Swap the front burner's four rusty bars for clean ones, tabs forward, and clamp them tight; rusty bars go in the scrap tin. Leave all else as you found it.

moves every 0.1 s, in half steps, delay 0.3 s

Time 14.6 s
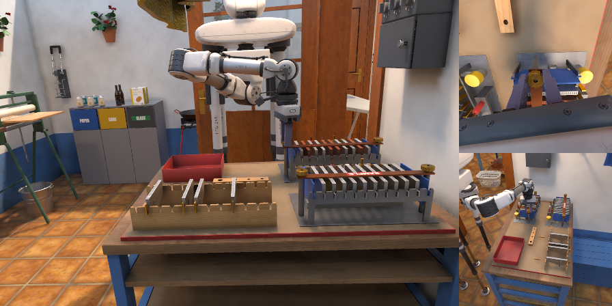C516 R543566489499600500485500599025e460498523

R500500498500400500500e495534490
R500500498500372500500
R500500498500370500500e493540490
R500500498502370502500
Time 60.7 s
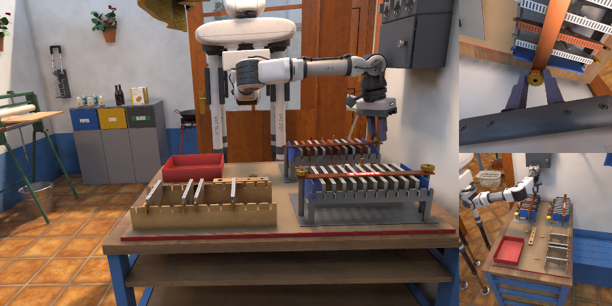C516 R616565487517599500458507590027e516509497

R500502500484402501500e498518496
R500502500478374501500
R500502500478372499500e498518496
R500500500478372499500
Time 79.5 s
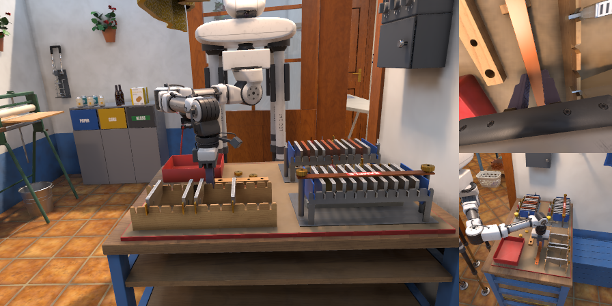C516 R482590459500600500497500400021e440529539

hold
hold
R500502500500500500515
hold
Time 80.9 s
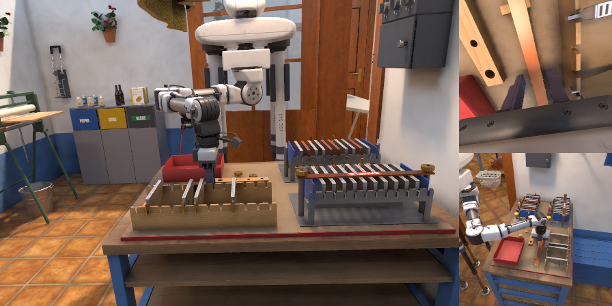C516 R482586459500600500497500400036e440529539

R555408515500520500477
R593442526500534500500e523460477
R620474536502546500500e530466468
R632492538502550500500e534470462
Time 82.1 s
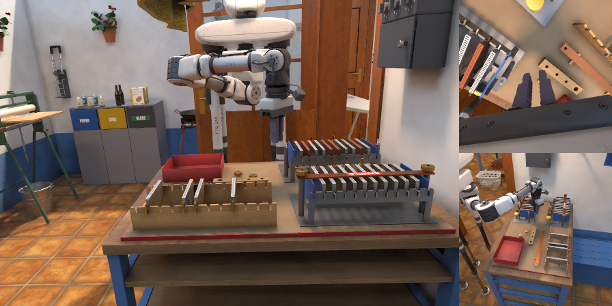C516 R537558475500600500431500427013e458504523

R636500539500554500500e602502444
R636500539498552500500e610510447
R634500540498552498500e615508455
R634498538500552498500e616494469
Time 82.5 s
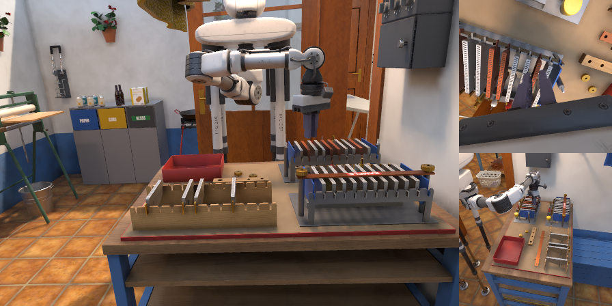C516 R564558482500600500410500457013e475502511

R614506533500546498500e603486482
R585520525500534498500
R547524513500520498500
R520516505
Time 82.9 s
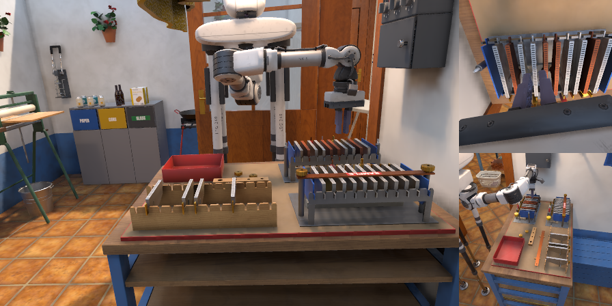C516 R591558490500600500400500491013e498502502

hold
hold
hold
hold
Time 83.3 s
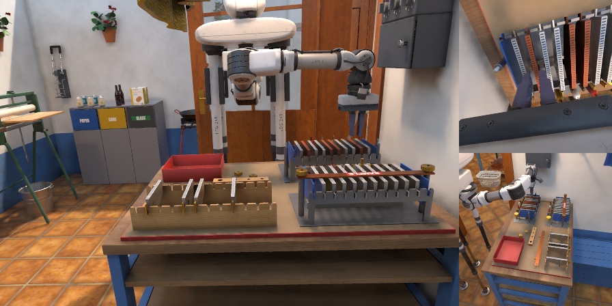C516 R600562493500600500400500503013e510502500

R498514498
R498528498
R498536498
R500534500
R502530500
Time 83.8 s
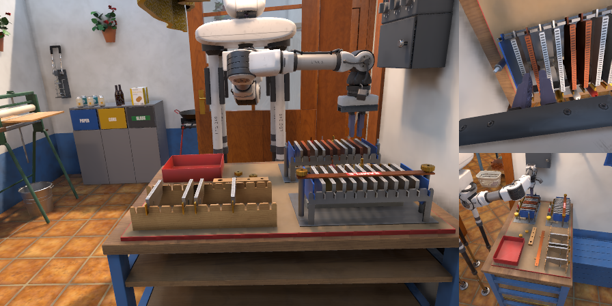C516 R600564493500600500400500503013e509502500

R500528502
R500518500
hold
hold
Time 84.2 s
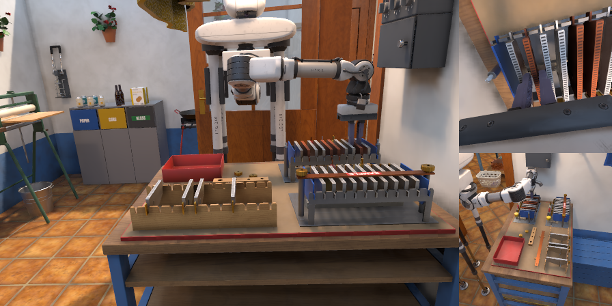C516 R600570492500600500400500503013e509506498

R500500500500500500487
hold
hold
hold
hold
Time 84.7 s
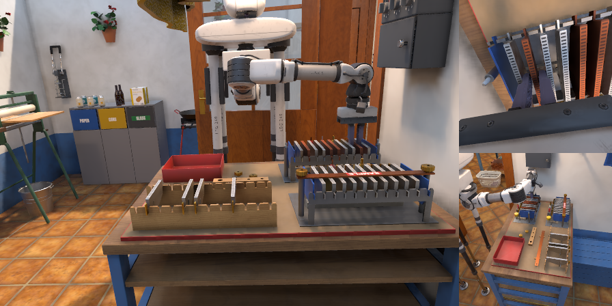C516 R600572492500600500400500503013e509507498

hold
R500472500e500478506
R500440500
R500406500
R492396501500498500500e496480508
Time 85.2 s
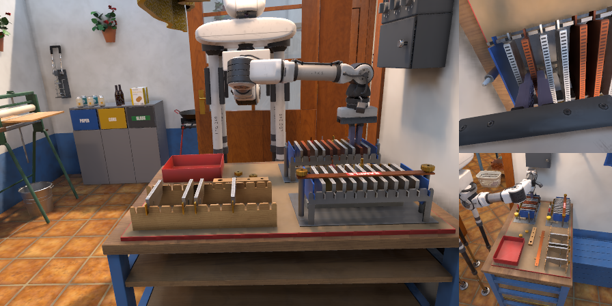C516 R600572492500600500400500503008e509507498

R460406503502488500500e468494506
R421430507506474500500e433502510
R385462509508462501500e397508518
R365486510510456499500e378512528
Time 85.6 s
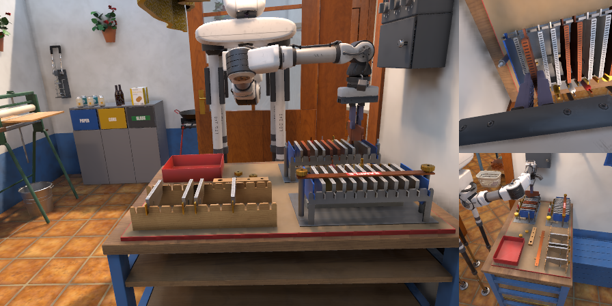C516 R599553492501600500400501502008e509501500

R357502509512452499500e369524536
R355504511512452499500e375536542
R355504511512450497500e378534554
R355504511512450497500e377506576
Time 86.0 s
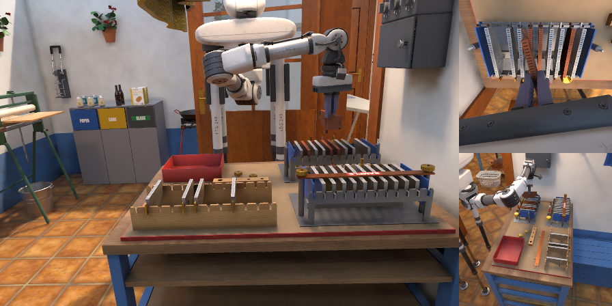C516 R576546494501600505403502476008e490502504

R355504511512452495500e384482595
R355504513512452495500e396488598
R355508511510452493500e405496602
R355514511510452493500e419492605
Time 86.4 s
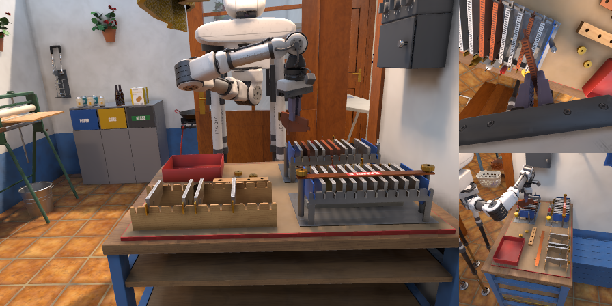C516 R547547496501599513417508445008e466507515

R355520511511452491500e431484610
R359524511513454491500e444496599
R359528509511454489500e454498595
R361532509511454489500e466492588
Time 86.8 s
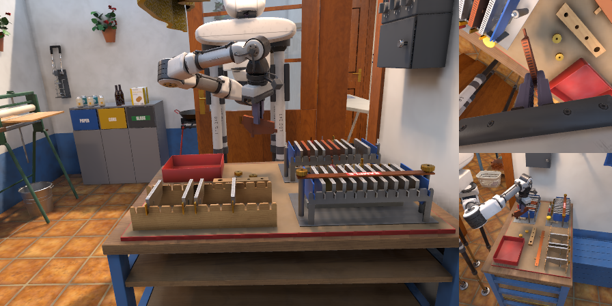C516 R518549499501598520439517422008e446505536

R359532511511454489500e473492580
R363534511511456489500e480498567
R377548508509460489500e481514551
R399566506507466490500e488510535
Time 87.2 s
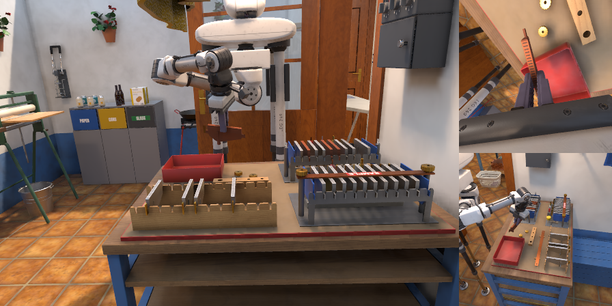C516 R490554501502596528468527409008e436504556

R438582502504478494500e491516515
R472586500e492526503
R496574498e492534494
R502554498e494526496
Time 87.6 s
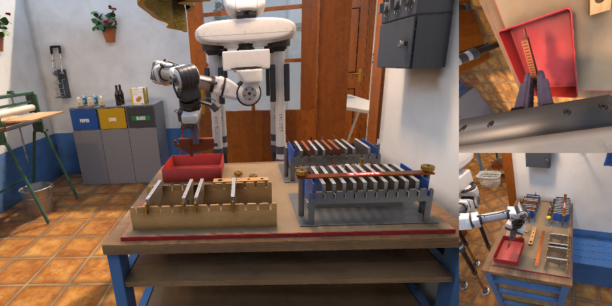C516 R467565503502594534495534406008e433506567

R502528500
hold
hold
hold
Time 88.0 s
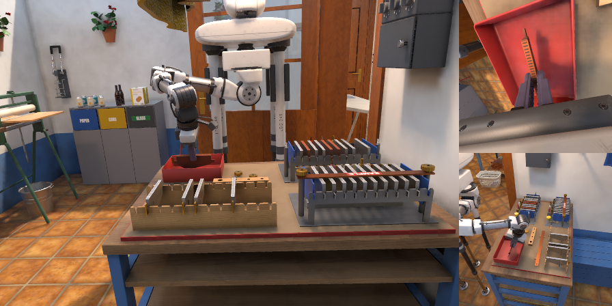C516 R465579503501594534497534406008e431511566

R500500498500500498510
hold
R500500500
hold
hold
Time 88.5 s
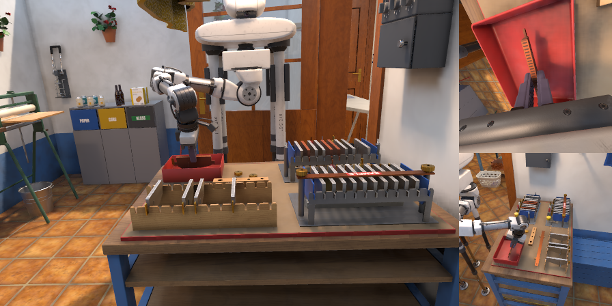C516 R465579503502594534497534406008e431512566

hold
R500486496
R501464488
R504442476500504502500
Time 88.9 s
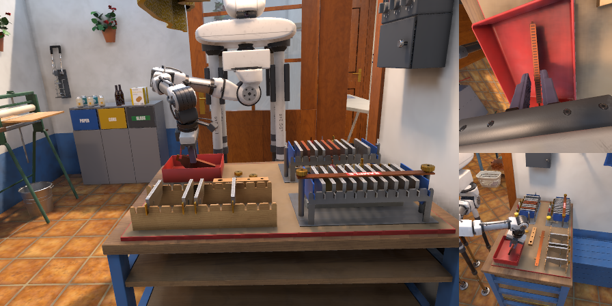C516 R465579503502594534497534406018e431512566

R508430464498510504500e518460475
R522430443493526510500e525454459
R537436416489546517500e536450438
R553446393487564521500e545456421
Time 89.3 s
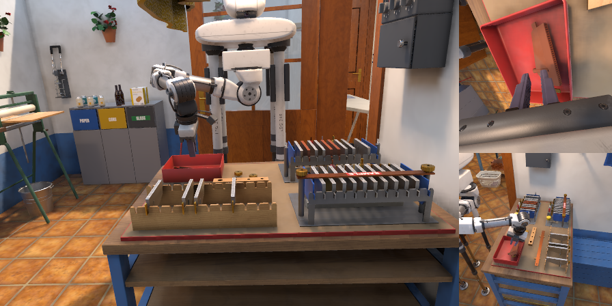C516 R466571500502594534495534406018e432509565

R560458381483572521500e554460413
R562474378481578519500e556472413
R562490376481580517500e550504411
R562506374481580515500e552522407
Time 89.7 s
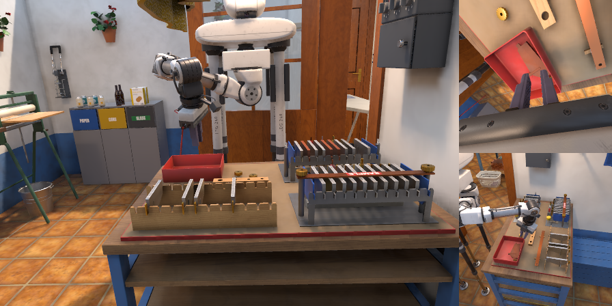C516 R473559482501596527460525412018e439500553

R562520374481580511500e558520411
R562526376481580509500e567512416
R562524378482580507500e573514420
R553522391484570505500e568516432
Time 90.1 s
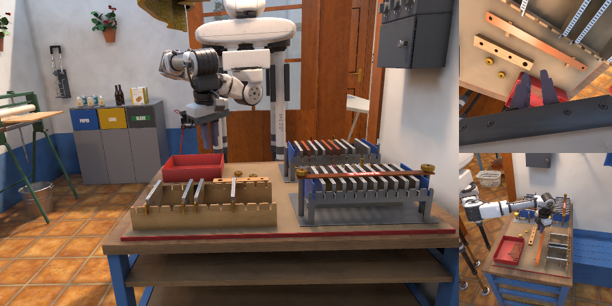C516 R486557457501599514417509444018e450499535

R541518414486556503500
R523512445490536501500
R509506477
hold
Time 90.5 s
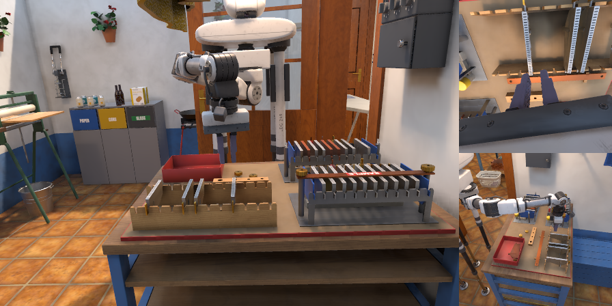C516 R497561434501600504400501492018e464502518

hold
hold
R498528496
R498552494
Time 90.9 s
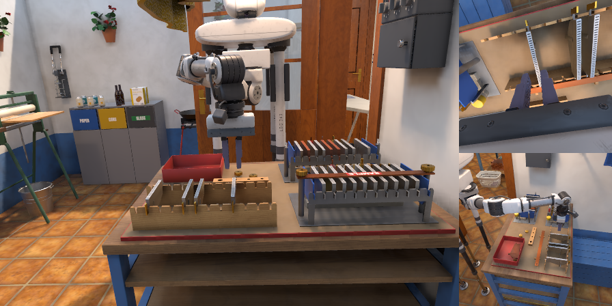C516 R499563430500600500400500503018e468503514

R498564494
R498556496e498518496
R500548498e498516498
R500538500
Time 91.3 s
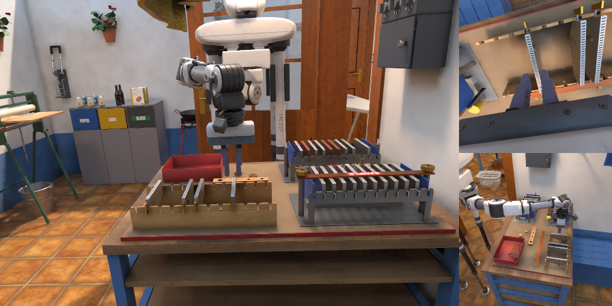C516 R499569429500600500400500503018e468506514

R500524500
hold
hold
R500498500500500500482
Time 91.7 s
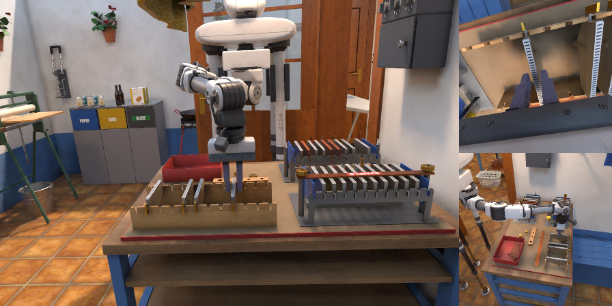C516 R499578429500600500400500503018e467510513

hold
R500500500
hold
hold
hold
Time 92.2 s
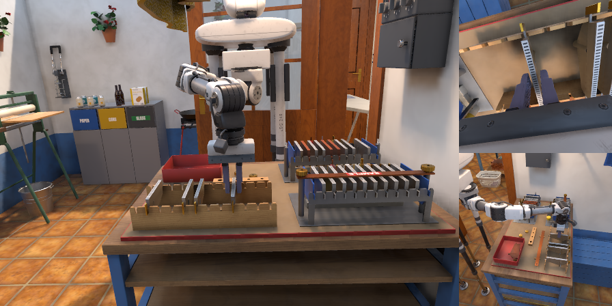C516 R499578428500600500400500503012e467511513

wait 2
R500476500
R500446500
R500414500e509458509
R504400504500498500500e513450509
R523398515500482500500
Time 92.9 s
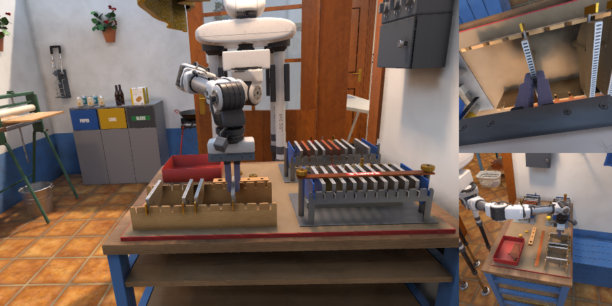C516 R499576428500600500400500503008e467510513

R546412529500460500500e503470510
R569438544500438502500e496488508
R583462555500424502500e494494508
R590476560500418500500e500492504
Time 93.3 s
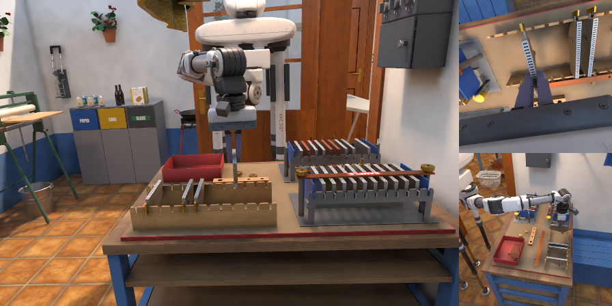C516 R502556430501600500400501495008e469501514

R592478560502416500500e506492500
R592482560502416500500e510494495
R593486558502416500500e515498491
R591492558502418500500e517502489
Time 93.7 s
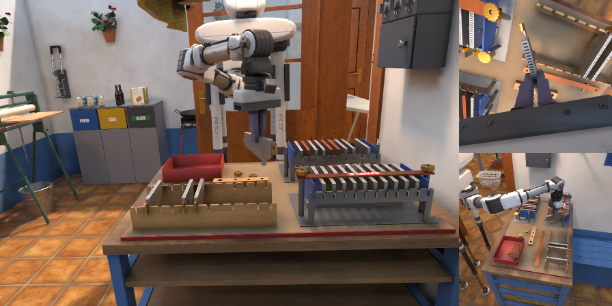C516 R518548441500600499416500446008e469499516

R589496558502418500500e521506485
R589498558500418500500e523508481
R589500558500416498500e527508480
R589500558500416500500e534510476
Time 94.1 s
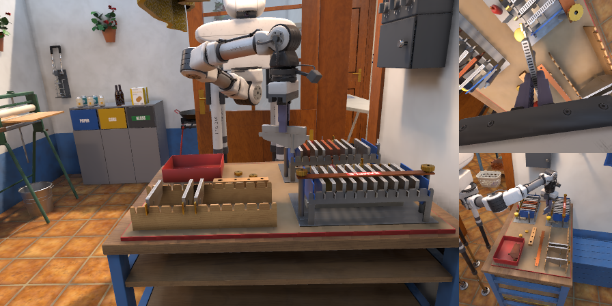C516 R537546453500600500460500408008e471498515

R589500558502416500500e542512475
R589500556502418500500e548510473
R589500556500418500500e552510473
R589500558500416500500e554510473
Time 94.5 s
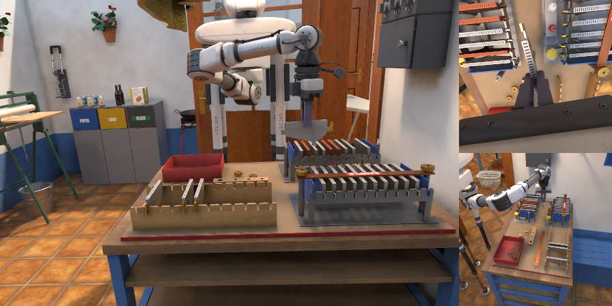C516 R555546464500600499518499402008e477500511

R589500558500416500500e560506476
R589500556500416500500e563496482
R589500556500418500500e567500482
R589502558502418500500e571510480
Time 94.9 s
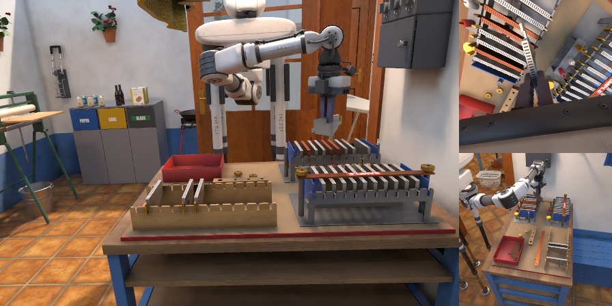C516 R573546476500600500569500428008e487502505

R585506555502424498500e571512482
R569522544500446500500
R550534531500470500500
R527528518
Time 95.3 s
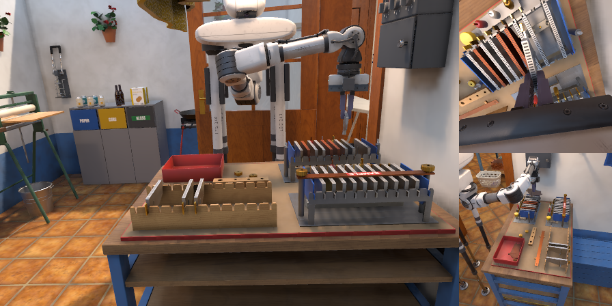C516 R591546487500600500597500477008e501502501

hold
hold
hold
hold
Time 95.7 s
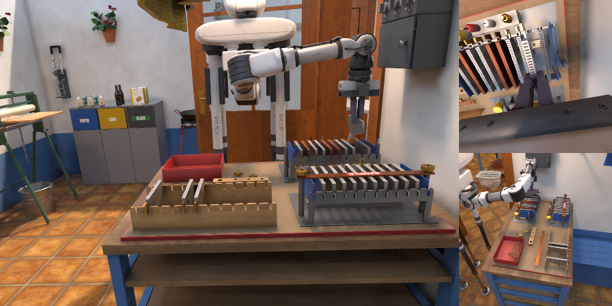C516 R600551493500600500600500497008e511505499

R500526500
R500554500
R500572500500498500500e495534492
R500570498e494530494
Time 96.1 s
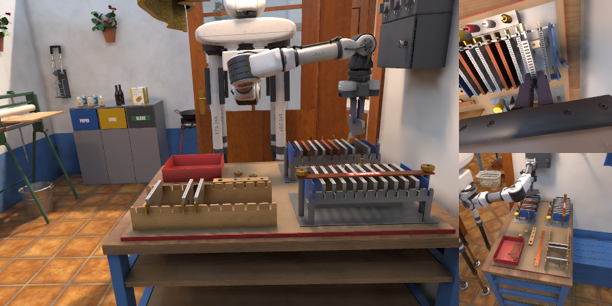C516 R600551493500600500600500496008e511506499

R500558500e494522496
R500546500
R500534500
R500530500
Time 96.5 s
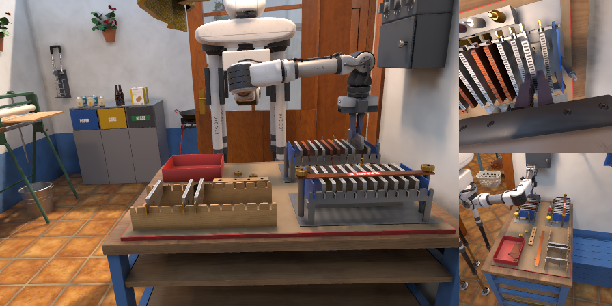C516 R600565493500600500600500497008e510511497

R500518500
hold
hold
R500502500500500500510
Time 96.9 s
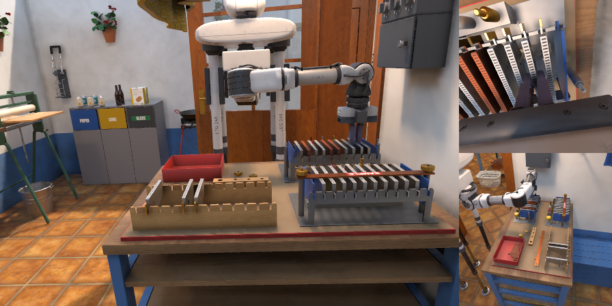C516 R600572493500600500600500497008e509515496

R500502500500500500505
hold
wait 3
R498484500
R496456500
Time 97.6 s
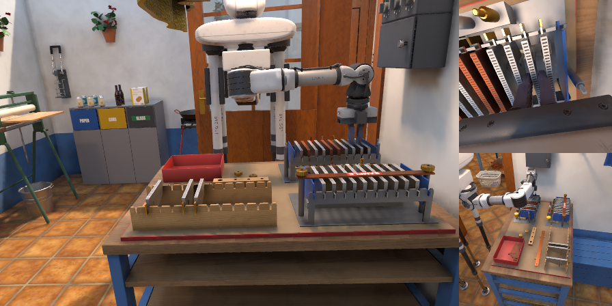C516 R600572493500600500600500497013e509516496

R476444500
R440454500e441476512
R416474501e417482517
R418488501
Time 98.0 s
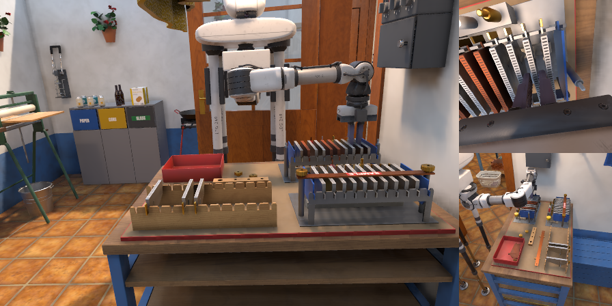C516 R599569493500600500600500497013e509514497

R444496500
R474502500
hold
hold
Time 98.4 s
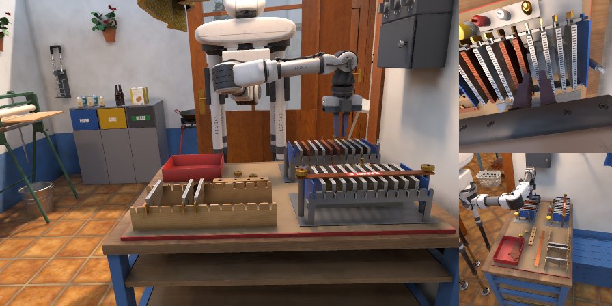C516 R586562493501600500600499497013e496511499

hold
R500514500
R500526498
R500534498
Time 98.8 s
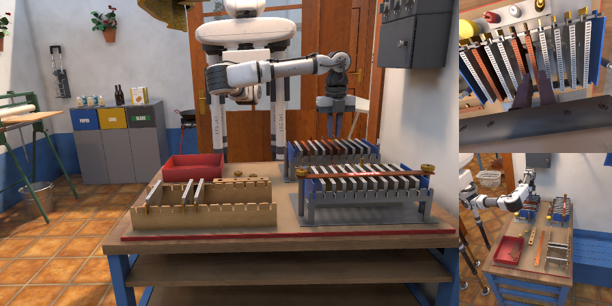C516 R582562493500600500600500497013e493512500

R500532500
R500530502e498506500
R500528500e498506500
R500518500
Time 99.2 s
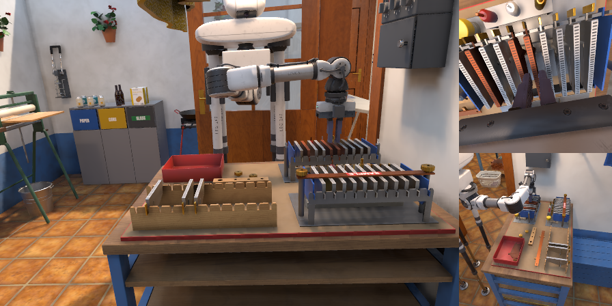C516 R582567493500600500600500497013e493514500

R500506500500502500500
R500500500
R500500500500500500487
hold
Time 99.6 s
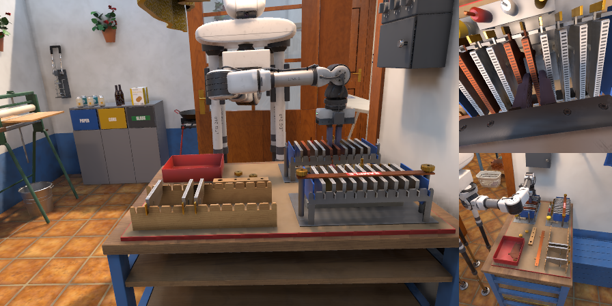C516 R582572493500600500600500497013e492516500

hold
hold
hold
hold
hold
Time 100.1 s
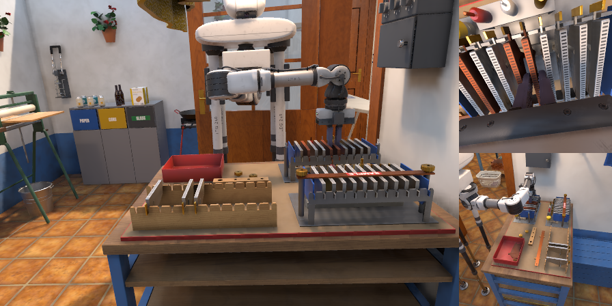C516 R582572493500600500600500497009e492516500

hold
R500472500
R500442500
R500408500e503456508
R494394502500502500500e501448512
R463402508502514500500e473450522
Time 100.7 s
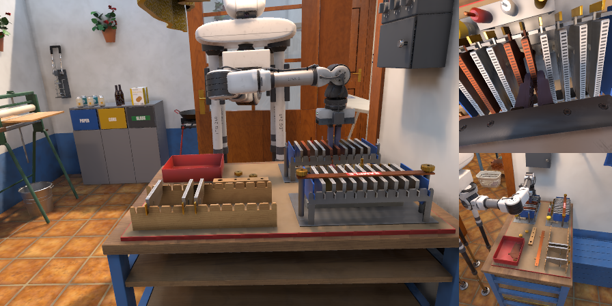C516 R582571493500600500600500497008e492515500

R425428515506530500500e436466532
R388462523510542501500e399484546
R370486526512550503500e382500557
R360502529514554505500e377506570
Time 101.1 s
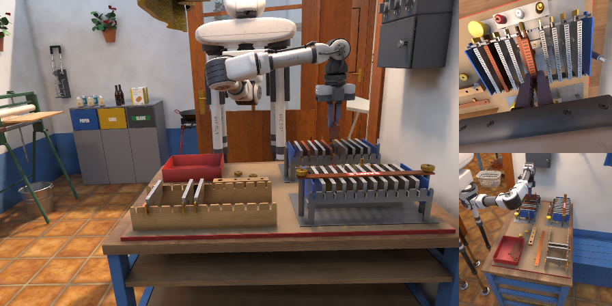C516 R580551493500600500600500494008e491506502

R360504529514554505500e379508583
R358504529514554507500e384508593
R358504529514554507500e398508600
R358506529513554509500e407494614
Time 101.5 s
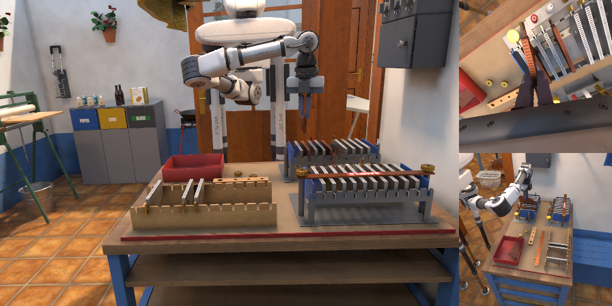C516 R556546498501600507592502462008e469505513

R360510529513554509500e418474631
R360516529513554511500e432476632
R360520529513552513500e444494621
R362528527513552513500e455508611
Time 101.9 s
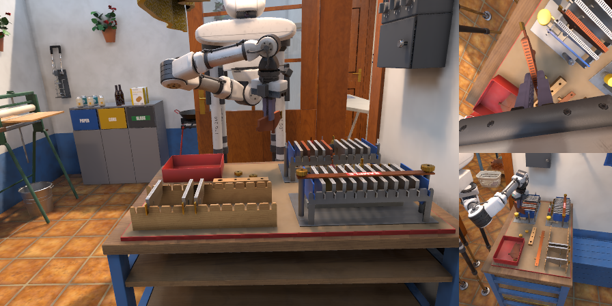C516 R528547504501599516572510431008e447506534

R362532525513552513500e463512606
R364536528511552515500e474510599
R368540528511548517500e486490591
R382554525511542515500e497476574
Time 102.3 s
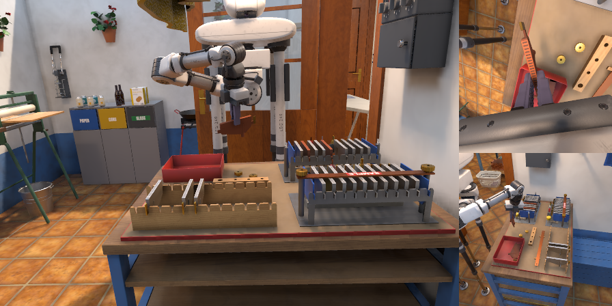C516 R500551510501597524541522412008e435504559

R401568518509536513500e499490550
R439582510505522508500e493520522
R474586502e488538503
R496572500500500502500e491534491
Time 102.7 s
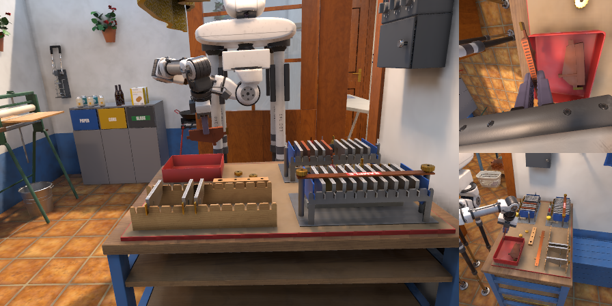C516 R474559516502595532508532405008e432503578

R500552500e495524492
R500528498
hold
hold
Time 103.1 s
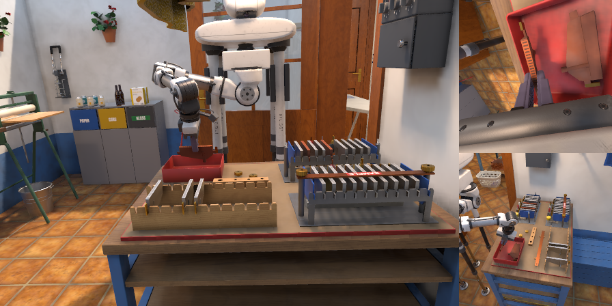C516 R466575518502594535497535406008e430508580

hold
R500498500500500500510
hold
hold
hold
